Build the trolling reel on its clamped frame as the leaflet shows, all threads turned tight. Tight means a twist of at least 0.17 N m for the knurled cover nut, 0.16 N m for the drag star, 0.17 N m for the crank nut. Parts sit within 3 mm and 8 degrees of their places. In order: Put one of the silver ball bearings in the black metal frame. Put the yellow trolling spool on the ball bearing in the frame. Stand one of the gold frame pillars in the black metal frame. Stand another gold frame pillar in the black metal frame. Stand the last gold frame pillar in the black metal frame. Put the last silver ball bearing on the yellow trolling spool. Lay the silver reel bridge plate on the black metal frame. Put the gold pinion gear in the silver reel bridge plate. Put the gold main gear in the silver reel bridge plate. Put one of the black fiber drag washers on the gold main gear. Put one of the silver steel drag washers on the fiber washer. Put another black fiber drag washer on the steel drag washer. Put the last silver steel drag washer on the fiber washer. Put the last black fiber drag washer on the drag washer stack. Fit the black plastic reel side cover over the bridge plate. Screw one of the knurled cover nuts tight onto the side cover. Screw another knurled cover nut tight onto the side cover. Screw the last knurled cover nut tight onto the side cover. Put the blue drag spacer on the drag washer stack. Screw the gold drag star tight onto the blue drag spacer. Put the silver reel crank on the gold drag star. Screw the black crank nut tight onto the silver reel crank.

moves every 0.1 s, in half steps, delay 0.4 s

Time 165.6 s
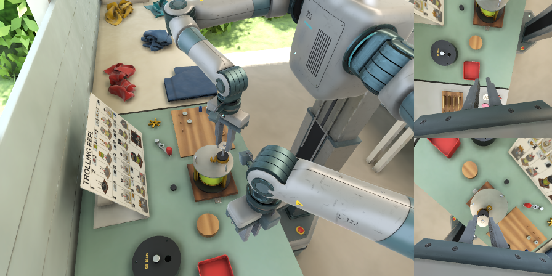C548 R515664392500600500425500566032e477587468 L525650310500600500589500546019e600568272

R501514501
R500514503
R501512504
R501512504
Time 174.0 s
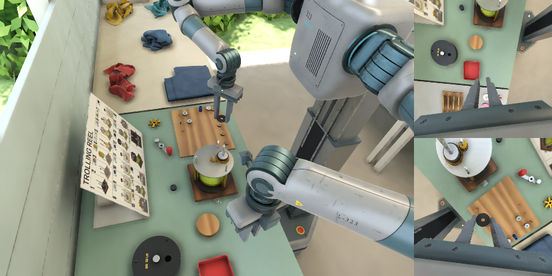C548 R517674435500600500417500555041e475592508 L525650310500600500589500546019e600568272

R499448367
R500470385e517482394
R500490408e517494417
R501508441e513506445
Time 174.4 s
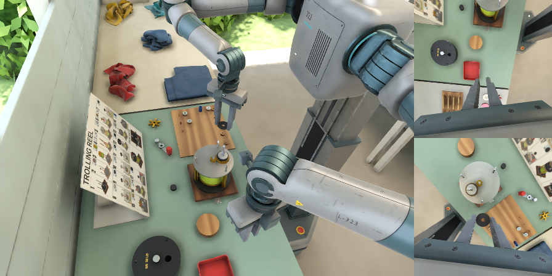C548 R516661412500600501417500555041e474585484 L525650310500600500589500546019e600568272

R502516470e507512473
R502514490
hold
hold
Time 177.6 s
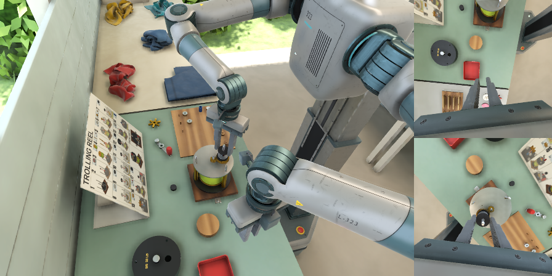C548 R516671393500600500417500555041e478591468 L525650311500600500589500546019e600568272

R500514503
R500514503
R501512501
R503510503
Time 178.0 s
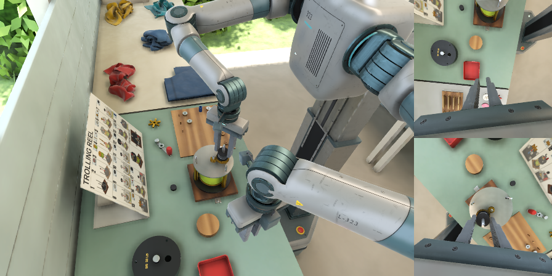C548 R516674393500600500417500555041e478593468 L525650311500600500589500546019e600568272

R503508503
R501508501
hold
hold
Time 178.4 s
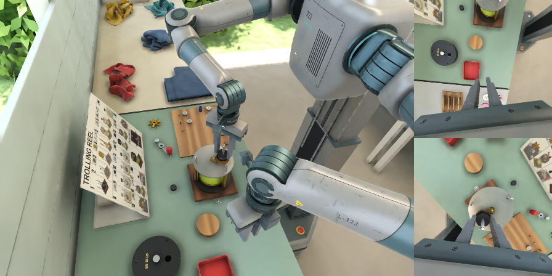C548 R516676393500600500417500555041e478594468 L525650311500600500589500546019e600568272

hold
R503500503500500500511
hold
hold
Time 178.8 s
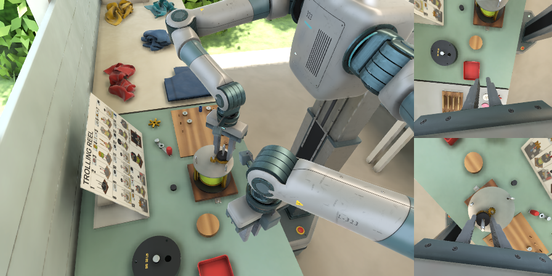C548 R516677393500600500417500555041e479595468 L525650311500600500589500546019e600568272

hold
R503494503 L499500504500500500519
R500480503 L489506503500498500500
R500460503 L473516504500494500500
R500434503 L452526502500490500500
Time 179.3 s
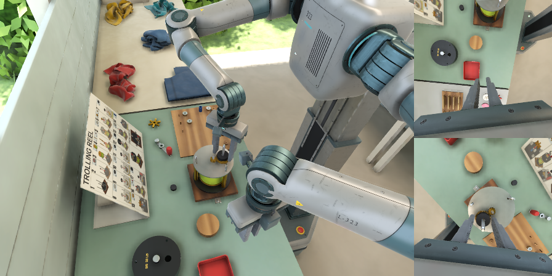C548 R516678393500600500417500555052e479595468 L525650310500600500589500546019e600568272

R498412507 L429538505500486500500
R495390521 L405550506499482501500
R487382547e483416542 L385558506499478501500
R471402590 L370562507499472501500
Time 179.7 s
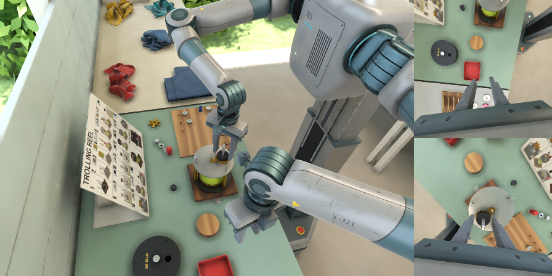C548 R516674393500600500417500555052e478592468 L523652311500600500588500548038e595568272

R457432628 L363566508499470501500e362514545
R449462656 L360570508499468501500e358524555
R444478666 L360574508499466501500e366532561
R446488668 L364580507500466503500
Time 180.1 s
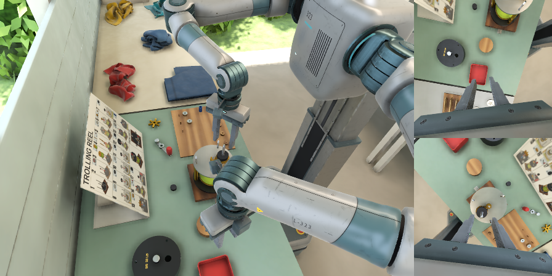C548 R514657397500600500417500555052e475580475 L507660311501600500583499556038e577569276

R446496668 L373588504499468504500
R446500668 L388594503499472504500
R446502665e549496687 L408594503497474503500
R449502656e560494673 L438588505499480501500e433564560
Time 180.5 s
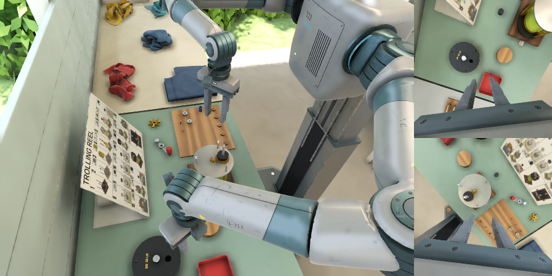C548 R505650421500600499417500555052e473576503 L484672312502600500571499571038e555574285

R454500642e565494652 L462576504500484503500e453552546
R463498620e561496625 L483558500e473540529
R471496596 L496538499
R478496566 L501520499499498501500
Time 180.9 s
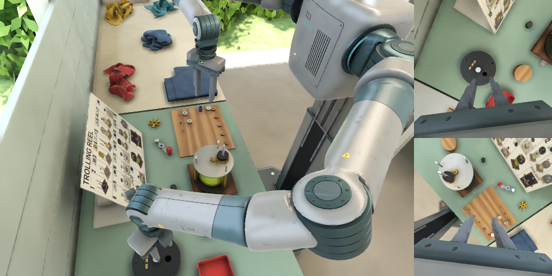C548 R496650448500600500417500555052e481575535 L466688312501600500559499581038e540585296

R485496542 L501508499
R493498521
R498498510
hold
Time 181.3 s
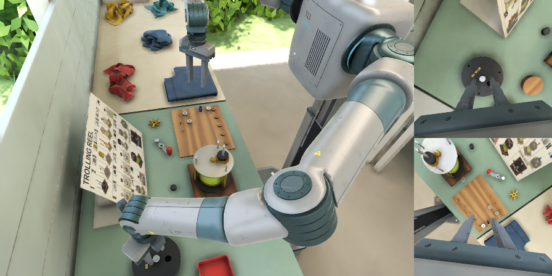C548 R490650467500600500417501555052e490575553 L463697313500600500554499584038e537589299

hold
hold
hold
hold
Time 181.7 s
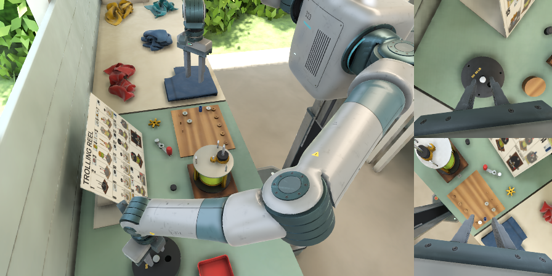C548 R488650471500600500417500555052e492575556 L462698312500600500554500584038e536590299

R501500499 L503498500
L504498499
hold
R503498500
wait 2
R503498500 L501504501
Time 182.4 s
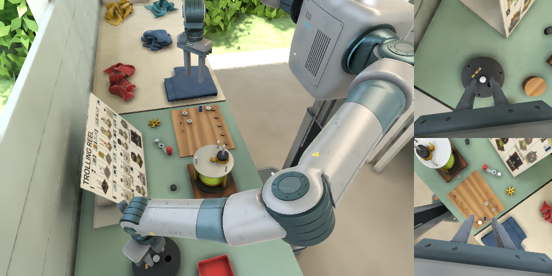C548 R488650471500600500417500555052e491575555 L463698312500600500554500584038e537589299

L501510501
L501522501
L501530499
L501534499
L503532500
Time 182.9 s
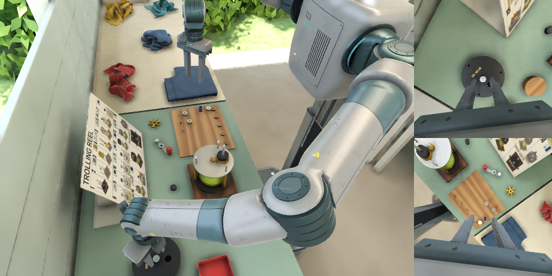C548 R488650471500600500417500555052e491575555 L463699312500600500554500584038e537590299

L501524501
L501514501500500503462
hold
hold
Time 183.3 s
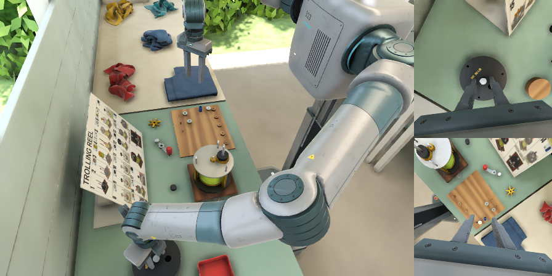C548 R488650471500600500417500555052e491575555 L463705312501600500554500584038e536594301

hold
hold
hold
L503484500
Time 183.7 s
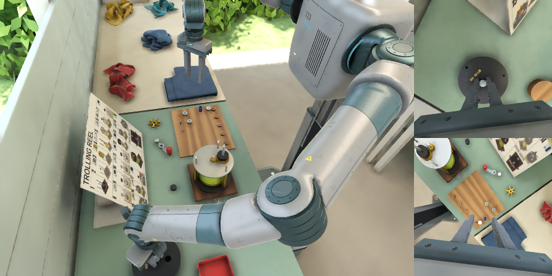C548 R488650471500600500417500555052e491575555 L462706312500600500554500584021e536595301

L504468501499500499500
L508442511
L514420526500498500500e504448484
L528400548500496500500e516430476
L540388570e520424475
L554384593501496499500e522424476
